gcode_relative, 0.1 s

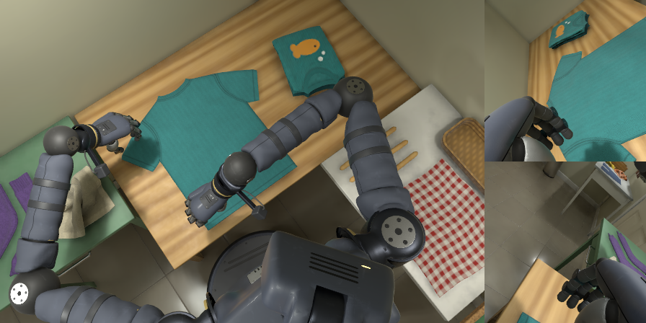R 303 78 960, 0 0 -100, -16 99 0, 31, tips 15 23 125, 21 69 125, 4 69 125, -12 70 122, -27 74 109. L 572 198 974, 0 0 -100, -33 95 0, 36, tips 15 -20 125, 21 -71 126, 4 -71 125, -12 -71 122, -27 -73 109. Base. Camera 145 68 1990, 23 -12 -96, -43 -90 0

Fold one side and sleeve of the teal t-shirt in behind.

T1 G91 G1 X-0.5 Y0.6 Z-11.4 A0.0 B0.0 C0.0 S16.2
T1 M100 (thumb) 1.0 9.9 -3.0
T1 M100 (index) 0.0 -7.1 -2.0
T1 M100 (middle) 0.0 -3.1 -1.0
T2 G91 G1 X0.9 Y0.7 Z-13.4 A0.0 B0.0 C0.0 S29.3
T2 M100 (thumb) 0.0 4.8 2.0
T2 M100 (index) 0.0 -4.3 1.0
T2 M100 (middle) 0.0 -1.4 1.0
